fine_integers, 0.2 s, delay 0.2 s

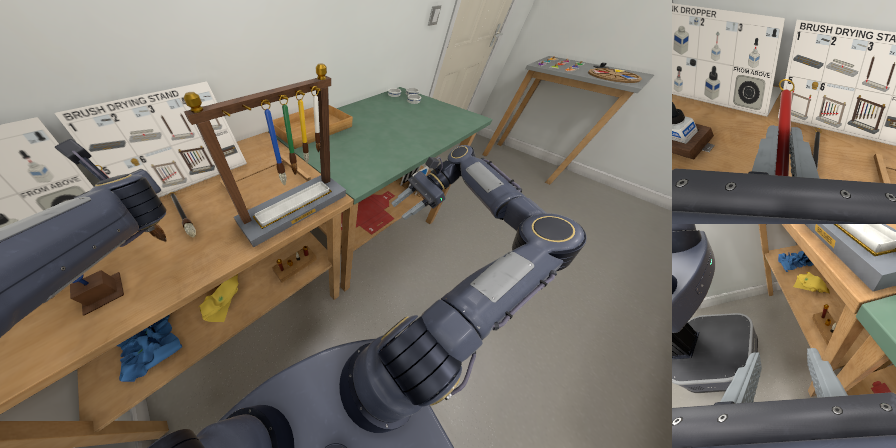R 421 -431 874, 4 80 -60, 100 -1 5, 50. L 580 245 1068, 83 44 -35, 47 -88 -1, 13. Base. Camera 43 -34 1381, 60 -27 -75, -41 -91 0
42116,-43098,87358,-16665,-16894,-8833,4957,58022,24543,106831,-23086,-5653,-15938,1261,0,0,0

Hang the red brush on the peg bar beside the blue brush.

42111,-43110,87363,-16676,-16897,-8836,4957,52627,16855,111316,-20712,-5328,-18902,24,4,3,-4
